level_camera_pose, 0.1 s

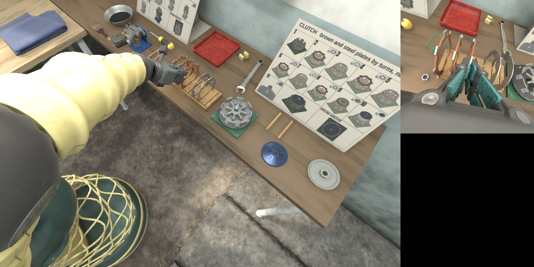R -88 578 527, 48 71 52, 73 0 -68, 3. Base. Camera 691, -2 91 42, 100 2 0
R478645382548571552573500432003 B500500500

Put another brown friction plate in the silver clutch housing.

R478645382548571552573500432000
